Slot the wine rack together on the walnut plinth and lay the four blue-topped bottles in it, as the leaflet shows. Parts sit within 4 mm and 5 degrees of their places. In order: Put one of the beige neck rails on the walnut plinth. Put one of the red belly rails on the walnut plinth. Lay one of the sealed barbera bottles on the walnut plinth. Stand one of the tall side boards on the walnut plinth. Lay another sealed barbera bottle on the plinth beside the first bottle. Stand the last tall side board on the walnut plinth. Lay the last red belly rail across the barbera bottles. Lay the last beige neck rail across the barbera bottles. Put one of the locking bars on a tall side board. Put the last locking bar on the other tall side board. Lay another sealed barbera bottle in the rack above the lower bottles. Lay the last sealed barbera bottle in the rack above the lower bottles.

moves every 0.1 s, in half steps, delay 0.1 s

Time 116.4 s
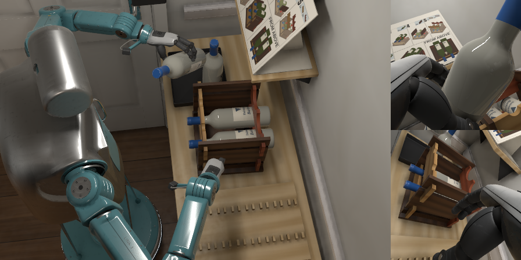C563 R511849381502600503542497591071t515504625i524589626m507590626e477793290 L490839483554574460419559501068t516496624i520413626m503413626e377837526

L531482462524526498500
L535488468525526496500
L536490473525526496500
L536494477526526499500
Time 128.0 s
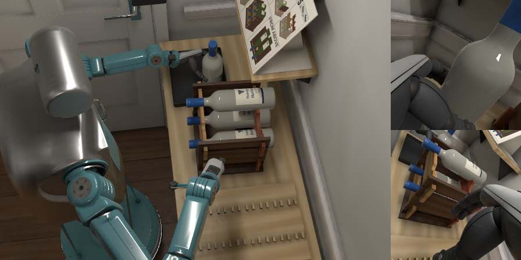C563 R512849381502600503542497591071t515504625i524589626m507590626e477794290 L515887507574542447442499418067t510493624i521411626m504410625e395866494

L497466501
L497478501
Lt510463493m500514498
hold
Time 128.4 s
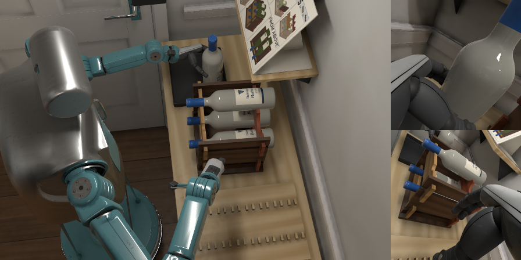C563 R512849381502600503542497591071t515504625i524589626m507590626e477794290 L515881508574541447442500418067t512493624i521411626m504410625e395866493

hold
L493482495505504498500
L487466489510510495500
L477448483517516494500
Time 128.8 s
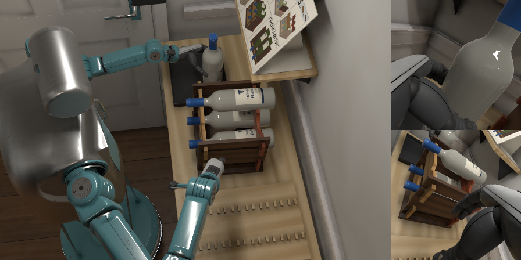C563 R512849381502600503542497591071t515504625i524589626m507590626e477794290 L515880507574542447441501419068t513493624i521411626m503410625e394865494

L470436478522522493500
L467428475524524494500
L467426473526526493500t509463493i499522498
L467424473526526493500
